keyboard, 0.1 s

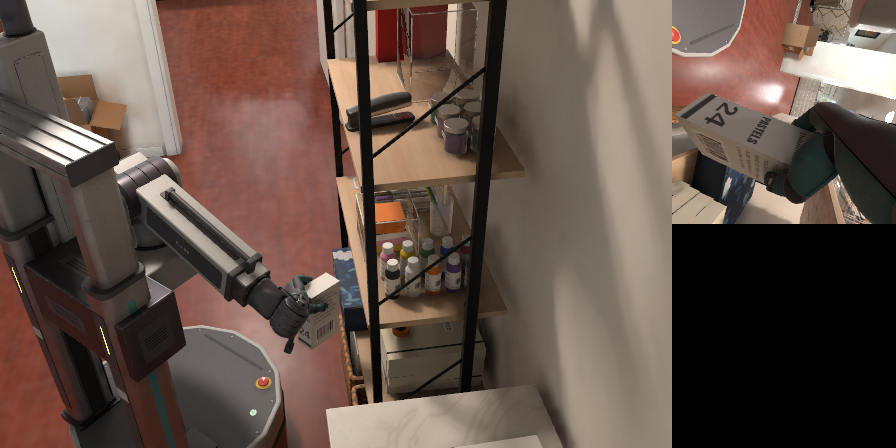R -103 1184 1342, 63 52 57, -67 1 74, 45, tips 16 19 122, 21 79 124, 4 78 123, -13 78 120, -28 80 107. Camera 1396, -3 58 81, 100 4 0

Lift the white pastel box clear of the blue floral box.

esc
